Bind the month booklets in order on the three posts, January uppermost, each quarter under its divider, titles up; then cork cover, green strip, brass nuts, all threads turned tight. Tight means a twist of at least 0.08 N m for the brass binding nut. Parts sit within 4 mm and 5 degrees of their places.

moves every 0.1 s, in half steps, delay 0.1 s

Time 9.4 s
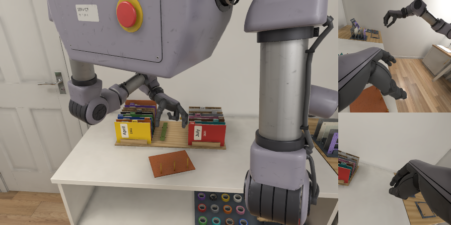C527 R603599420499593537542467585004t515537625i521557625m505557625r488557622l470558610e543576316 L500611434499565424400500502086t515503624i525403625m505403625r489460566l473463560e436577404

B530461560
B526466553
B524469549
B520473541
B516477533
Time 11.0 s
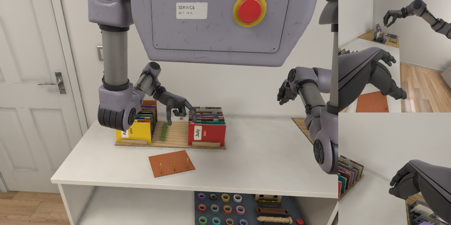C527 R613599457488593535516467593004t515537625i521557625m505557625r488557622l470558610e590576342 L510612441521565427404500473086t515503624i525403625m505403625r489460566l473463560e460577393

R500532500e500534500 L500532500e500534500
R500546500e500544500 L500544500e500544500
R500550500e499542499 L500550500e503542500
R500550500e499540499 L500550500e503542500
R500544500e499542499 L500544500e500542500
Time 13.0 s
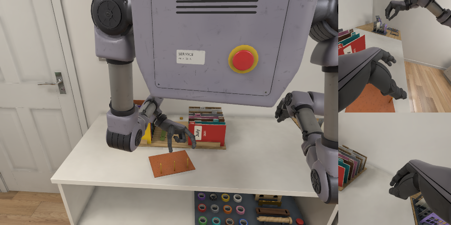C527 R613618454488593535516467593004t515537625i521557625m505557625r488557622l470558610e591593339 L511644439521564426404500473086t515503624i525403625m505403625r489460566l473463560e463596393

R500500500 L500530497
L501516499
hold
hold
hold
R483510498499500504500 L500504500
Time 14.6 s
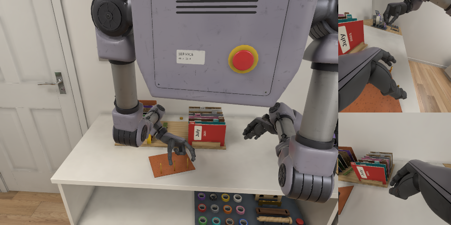C527 R575640450436575515519496598004t515537625i521557625m505557625r488557622l470558610e573595344 L510661438520564426403500474086t515503624i525403625m505403625r489460566l473463560e467596399

R422554493485494543500 L501518501
R430548493489494536500 L500514500
R440542494490496529500 L500510500
R455532496492498520500 L500506500
R469522498496498513500
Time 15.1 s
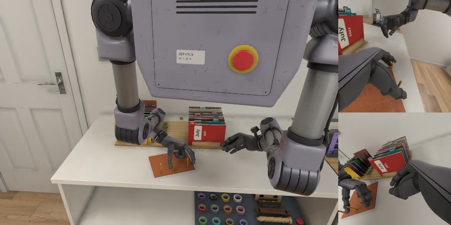C527 R555652447414550504512514598004t515537625i521557625m505557625r488557622l470558610e570596350 L510665438520564426403500474086t515503624i525403625m505403625r489460566l473463560e468596401

R486512498 L500502500
hold
R500500500
hold
Lt500498500i500503500m500502500
Lt500495500i499507500m500505500
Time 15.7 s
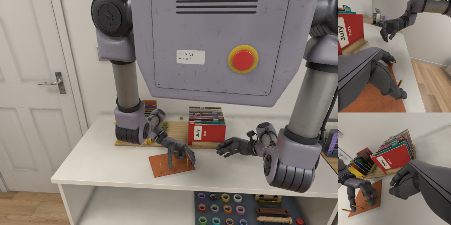C527 R552654447412547503511515598004t515537625i521557625m505557625r488557622l470558610e569596351 L510665438520564426403500474085t515503624i525403625m505403625r489460566l473463560e468596401

Lt500491500i499510500m500509500
Lt500490500i499511500m500510500
Lt500489500i499506500m500511500
Lt500490500i499506500m500506500
Lt500496500i500505500m500505500
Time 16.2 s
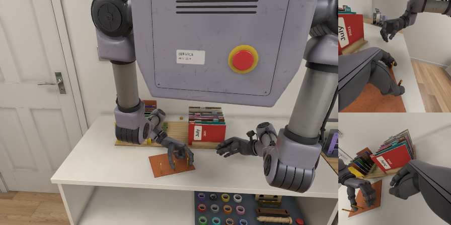C527 R552654447412547503511515598004t515537625i521557625m505557625r488557622l470558610e569596351 L510665438520564426403500474061t515491624i524416625m505415625r489460566l473463560e468596401

Lt500499500i500502500m500501500
Lt500496500i500502500m500504499r500500498l500500498
Lt500490499i500503500m500506499r500500497
Ll500500497
Lt501488499i500505500m500508499r500500497
Li500505500m500510499r500500497l500500498
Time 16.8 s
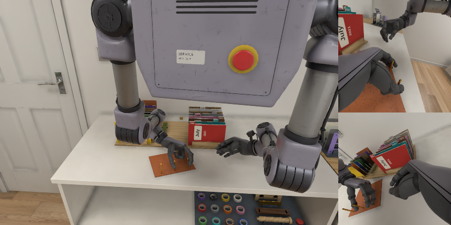C527 R552654447412547503511515598004t515537625i521557625m505557625r488557622l470558610e569596351 L510665438520564426403500474054t515488624i523421625m505416625r489460564l473462557e468596401

Ll500500498
Lm500510499r500500497l500500498
Lt501489500l500500498
hold
Lt501488499r500499497l500499498
L501500501501498501500
L501500501501492501500
L504500501500486500500r500499499l500499499
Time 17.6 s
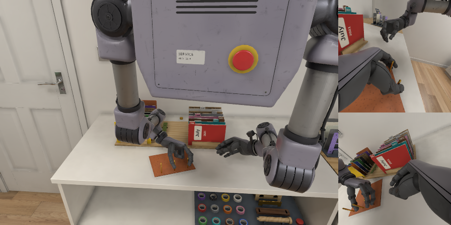C527 R552654447412547503511515598004t515537625i521557625m505557625r488557622l470558610e569596351 L511665439521565427404500473052t515488624i523423625m505417626r488459557l473462553e468596400

L507500501497478500500
L507500504500470500500t500492500i500502500m500507499r500498499l500499499
L507500507500464500500t500494500i500501500m500506499l500499499
L507500510500460500500t500496500i501500500m500505499r500499500
L511500515500456500500t501497500r500501502l500500501
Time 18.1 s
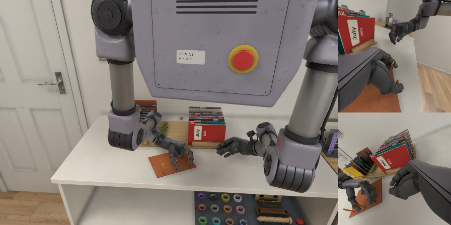C527 R552654447412547503511515598004t515537625i521557625m505557625r488557622l470558610e569596351 L513665440539564434414500449050t515486624i523424625m505418626r488457555l472460551e462596390

L508500518500456500500t501498500i500499500m500504499
L505500521500456500500r500501503l500501502
L504500520500456500500t501497500m500506499
L504500520500456500500t501495500i500501500
L501500520500458500500t501493500i500502500m500507499r500500499
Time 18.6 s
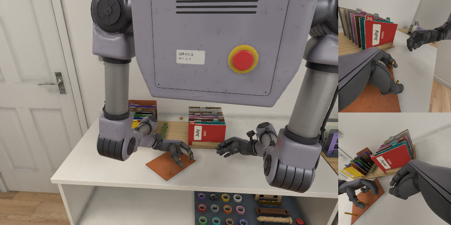C527 R552654447412547503511515598004t515537625i521557625m505557625r488557622l470558610e569596351 L516665446560564453438500421052t515487624i523423625m505417625r488458559l473461553e459596381

L499500518500462500500l500499499
L499500516500468500500t501493500i500503500m500508499r500500498
L500500511500476500500t501494500i500502500m500507499
L499500507501484501500t500495500m500506499
L499500504501492501500t500496500i500501500r500500501
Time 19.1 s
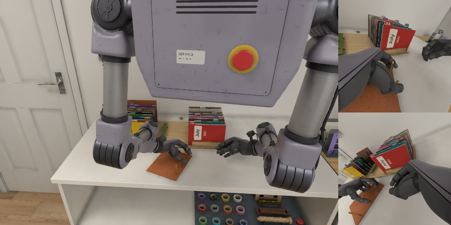C527 R552654447412547503511515598004t515537625i521557625m505557625r488557622l470558610e569596351 L516665451572564474466500406051t515487624i523424625m505418626r488458557l472460552e460595372

Li500499500m500505499r500500502l500501501
L500500500t501496500r500501503l500501502
hold
Lt501497500i500501500m500504500
Lt500499500i500501500m500501500r500499499l500500499
Lt499500500i500501500m500499500
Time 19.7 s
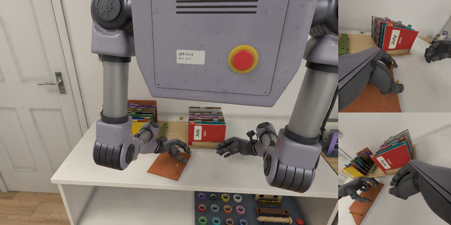C527 R552654447412547503511515598004t515537625i521557625m505557625r488557622l470558610e569596351 L516665452573564477470501405053t515488624i523423625m505416626r488458559l473461553e461595371

Lt500501500i500499500
Lt500501500i500498500m500499500
Lt500501500
Lt500503500i500496500m500497500
Lt500507500i501492500m500494500r500501502l500500502
Lt500510500i501488500m500491500r500502504l500501504
Lt500510500i501487500m500491500r500501505l500501505
Lt500506500m500495499r500501505l500501504
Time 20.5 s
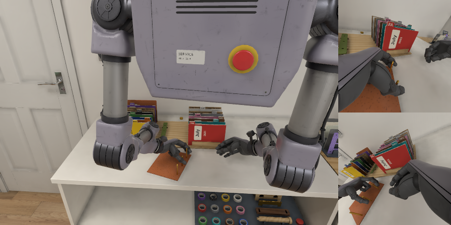C527 R552654447412547503511515598004t515537625i521557625m505557625r488557622l470558610e569596351 L516665452573565477470500405067t515495624i524414625m505410626r488459560l473461555e461595371

hold
Li500499500l500500502
Lr500500501l500500501
hold
L500498500
L500494500
L500486500
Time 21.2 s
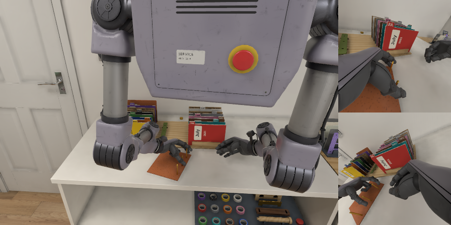C527 R552654447412547503511515598004t515537625i521557625m505557625r488557622l470558610e569596351 L516665452573565477470500405080t515501624i525406625m505405625r489460566l473462559e461594370

L500476500
L500460500
L500446500
L501448499
L500456500
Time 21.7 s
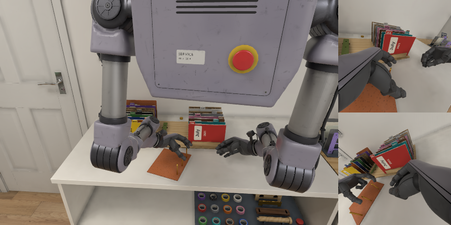C527 R552654447412547503511515598004t515537625i521557625m505557625r488557622l470558610e569596351 L516655452573565477470500405080t515501624i525406625m505405625r489460566l473462559e460593365

L500474500
hold
hold
hold
L499482504t500499500i500501500m500502500
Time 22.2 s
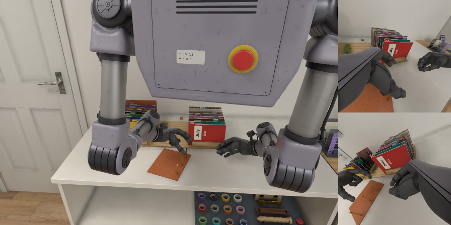C527 R552654447412547503511515598004t515537625i521557625m505557625r488557622l470558610e569596351 L516650452573565477470500405080t515501624i525406625m505405625r489460566l473462559e460593364

L499460510t500495500i500505500m500506500
L499440518500498497500t500492500i499508500m500509500
L500426530500496497500t500489500i499510500m500511500
L496420545498494496500t500489500i499511500m500511500
L495422561500492494500t500489500i499511500m500511500
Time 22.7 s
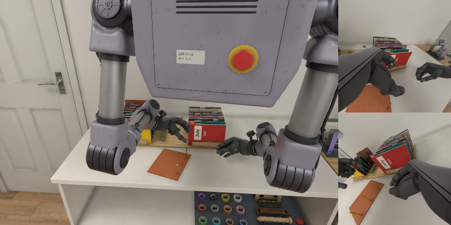C527 R552654447412547503511515598004t515537625i521557625m505557625r488557622l470558610e569596351 L516636457574563479472501404061t515492624i524415626m505416625r489460566l473462559e459593364

L496434575501492493500t500490500i499511500m500511500
L495450585500490492500t500490500i499511500m500511500
L494474595498486493500t500491500i499511500m500511500
L494498598498486496500t500490500i499511500m500511500
L497528595500486497500t500490500i499508500m500510500
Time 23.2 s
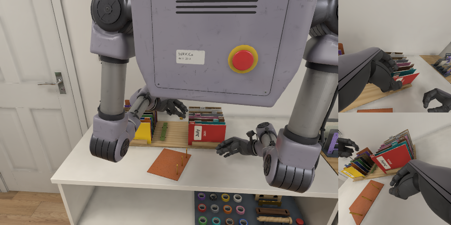C527 R552654447412547503511515598004t515537625i521557625m505557625r488557622l470558610e569596351 L514622480580559486482501402029t515477625i522432626m505433625r489460566l473462559e456595380

L496552584500486497500t500490500i499506500m500505500
L498564561499490499500t500496500i500504500m500503500
L500564538500492500500t500496500
L502554521500494500500t501496499i500504499m500503499
L502542513t500498500i500501500m500501500
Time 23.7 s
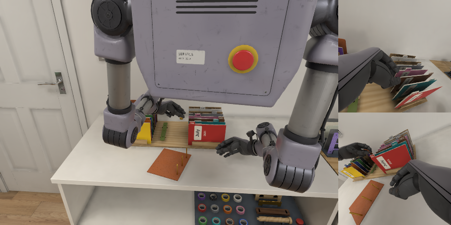C527 R552654447412547503511515598004t515537625i521557625m505557625r488557622l470558610e569596351 L514637498582556493491501400010t515466625i522441626m505441625r489460566l473462559e460596398

L500522506
Li500499500
hold
hold
L507502501499498501500
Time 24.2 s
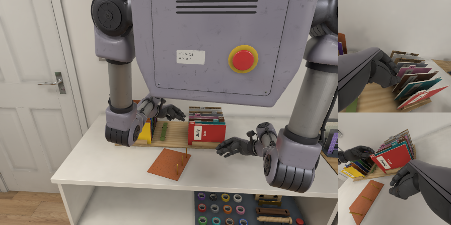C527 R552654447412547503511515598004t515537625i521557625m505557625r488557622l470558610e569596351 L514640499582557493491501400009t515466625i521441625m505441625r489460566l473462559e461596399

L514504499
L518504498
L518504498
L524506498501500501500
L530508497
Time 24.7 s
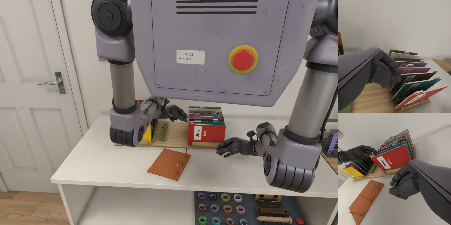C527 R552654447412547503511515598004t515537625i521557625m505557625r488557622l470558610e569596351 L519642498582557494492500400009t515466625i522441625m505441625r489460566l473462559e466596398

L528508496
L521506498
R500500500 L513502498
hold
hold
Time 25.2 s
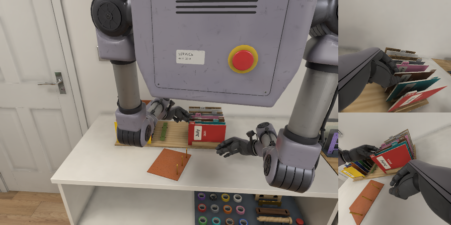C527 R552654447412547503511515598004t515537625i521557625m505557625r488557622l470558610e569596351 L523643498581558494492500400009t515466625i522441625m505443625r489460566l473462559e470596398

Lm500498501
Lt500497500i500501500m500500501
Lt500494500i500505500m500504501
L501500501
Lt500494500i500505500m500505500
Lt500498499i500504500m500502499
Lt502485494i500506497m500507496r500500499l500500499
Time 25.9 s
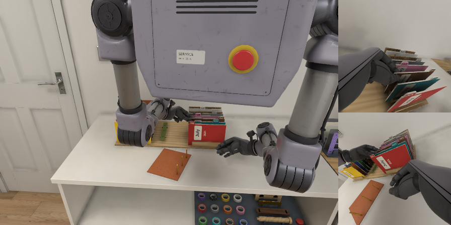C527 R552654447412547503511515598004t515537625i521557625m505557625r488557622l470558610e569596351 L524643498582558494492500400001t515461625i521445626m505446626r489460566l473462559e470596398

L500500500t504472487i499512494m500513492r500500497l500500497
L500492500t505463480i499516491m500517490
L500480500t505465481r500500497
L500460500r500500497l500500498
L500440500i499517492l500500498
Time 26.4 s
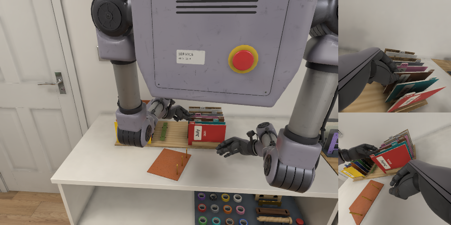C527 R552654447412547503511515598004t515537625i521557625m505557625r488557622l470558610e569596351 L524641498581558494492500400000t514458624i521446625m505447625r489460563l473462557e470596398

L500418500r500500497l500500498
L501404499r500499497l500499498
L500396500
L499402501500498497500r500499497l500499498
L497406503494488492500
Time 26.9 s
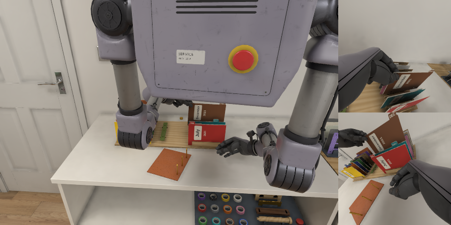C527 R552654447412547503511515598004t515537625i521557625m505557625r488557622l470558610e569596351 L523619498581558494492500400000t514458624i521446625m505447625r488459558l473461554e471597395

L493420502489478485500
L486436495489474482500t506467482r500499499l500499498
L478454485488474481500
L473474476486474479500
L470486470486474479500
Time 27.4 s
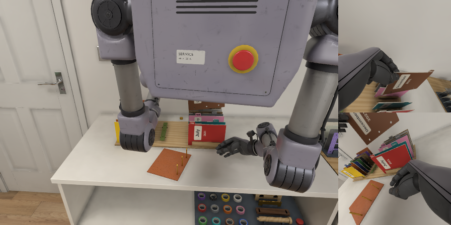C527 R552654447412547503511515598004t515537625i521557625m505557625r488557622l470558610e569596351 L520597496589546507513490401000t514458624i521446625m505447625r488458556l472460551e473597388

L466496463488474478500
L466506460488476478500
L464514456485476478500
L461518454483476477500
L458524451485478475500
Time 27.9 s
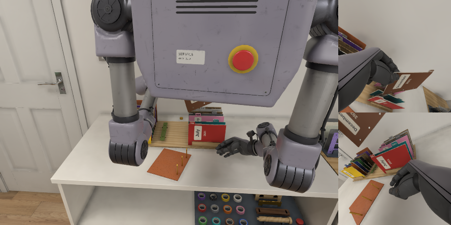C527 R552654447412547503511515598004t515537625i521557625m505557625r488557622l470558610e569596351 L512597487592531523531475408000t514458624i521446625m505447625r488458556l472460551e469596373

L458530448485480475500
L460534446483482477500
L458538445481482477500
L458542445479482475500
L457548444479484475500
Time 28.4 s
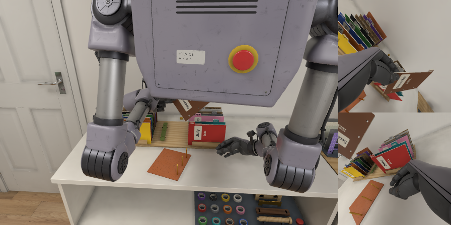C527 R552654447412547503511515598004t515537625i521557625m505557625r488557622l470558610e569596351 L500605474592515537539453421000t514458624i521446625m505447625r488458556l472460551e458589354

L458550442478486477500
L459550444476488476500
L459554444475490477500
L459556444474490478500
L462556446472490480500
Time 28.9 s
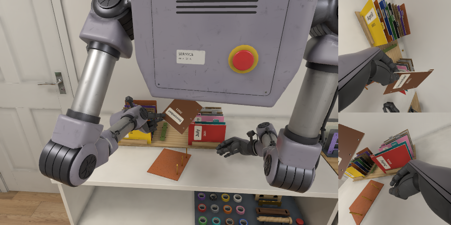C527 R552654447412547503511515598004t515537625i521557625m505557625r488557622l470558610e569596351 L489618458588504547535429439000t514458624i521446625m505447625r488458556l472460551e443578342

L465554449472492480500
L468558452471494481500
L470558453469494480500
L475558456468494482500
L480556463470494486500
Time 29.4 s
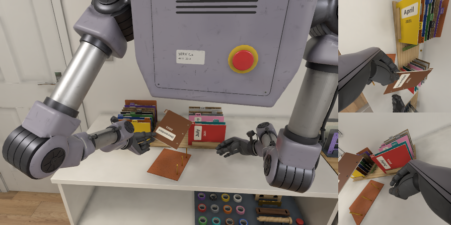C527 R552654447412547503511515598004t515537625i521557625m505557625r488557622l470558610e569596351 L479633445585500553523410463000t515458624i521446625m505447625r488458556l472460551e430569339

L489552471471496487500
L495542479475496488500
L500532489481498491500
L504526493484498494500
L504518498
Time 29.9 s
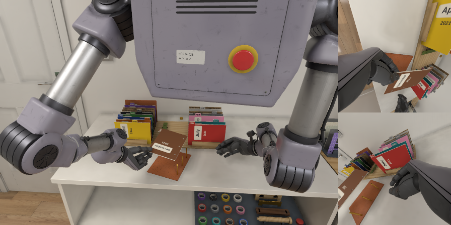C527 R552654447412547503511515598004t515537625i521557625m505557625r488557622l470558610e569596351 L476646437582503557513402487000t515458624i521446625m505447625r488458556l472460551e427569342

L503512500497500500500
hold
L500502500
hold
hold
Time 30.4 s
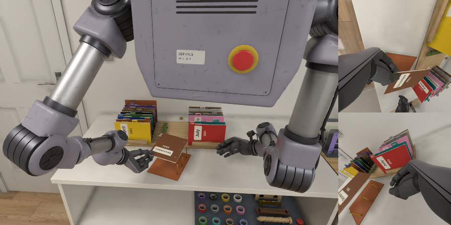C527 R552654447412547503511515598004t515537625i521557625m505557625r488557622l470558610e569596351 L477649437582505557512401492000t515458624i521446625m505447625r488458556l472460551e429571343

L503510500500502497500
L507518498501504496500
L507520498501506496500
L507520498501506496500
L506518500
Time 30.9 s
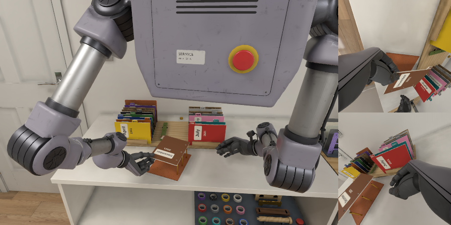C527 R552654447412547503511515598004t515537625i521557625m505557625r488557622l470558610e569596351 L478653437584502554508401490000t515458624i521446625m505447625r488458556l472460551e429574346

L503516500
L501516499
L500516500
L500518500
L500518500
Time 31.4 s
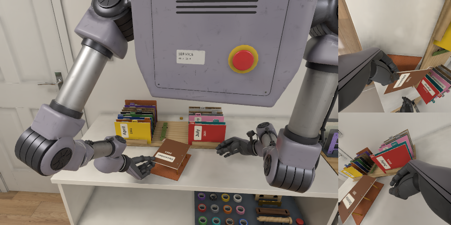C527 R552654447412547503511515598004t515537625i521557625m505557625r488557622l470558610e569596351 L479657437584501554508401490000t515458624i521446625m505447625r488458556l472460551e431575347

L500518500503500506500
L500512500505500510500
L501506499
hold
L500500500501500501500
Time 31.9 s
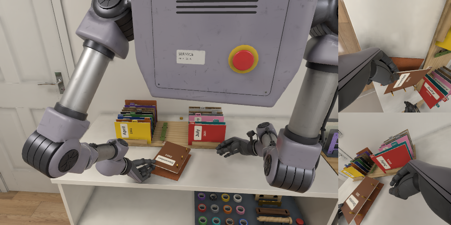C527 R552654447412547503511515598004t515537625i521557625m505557625r488557622l470558610e569596351 L479661436584504554512401488000t515458624i521446625m505447625r488458556l472460551e434577347

hold
hold
L501502499503500508500t505474488i499514494m500512493
L504502498508500515500t502491497i500505498m500504498
L507502498511500518500t500501500i500499500m500499500
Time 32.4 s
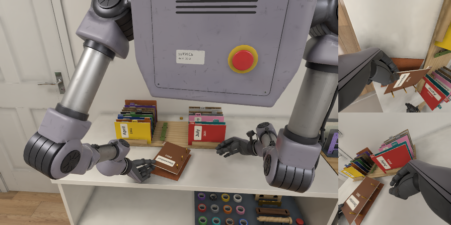C527 R552654447412547503511515598004t515537625i521557625m505557625r488557622l470558610e569596351 L479661436584507554517402486000t515459624i521446625m505447625r488458556l472460551e435577346

L506502500509500519500
L504504498509500519500i500499500m500499500
L504504496509500517500t499500500m500499500
L493502490505498510500t500502500i500497500m500497500
L478500485502498504500t500503500i500497500m500496500
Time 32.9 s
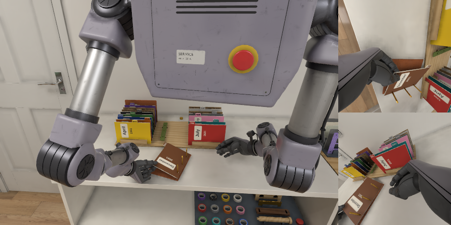C527 R552654447412547503511515598004t515537625i521557625m505557625r488557622l470558610e569596351 L480662435582517554533408478003t515461625i521443625m505445625r488458556l472460551e444578341

L465498479m500497500
L462490476501502501500m500499500
L474466478507506504500i500501500
L490442488514510508500t500501500r500501504l500501503
L506434505519514515500m500499500r500502506l500501504
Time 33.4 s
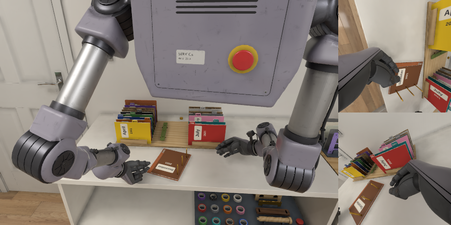C527 R552654447412547503511515598004t515537625i521557625m505557625r488557622l470558610e569596351 L473657430583517553535410473007t515464624i521441625m505442625r488458556l472460551e436572338

L517432526522518517500r500502508l500501506
L526436546525520517500t500501500i500499500l500501505
L528444555526520519500r500500504l500501504
L532448565526522519500l500501503
L534454572523522519500
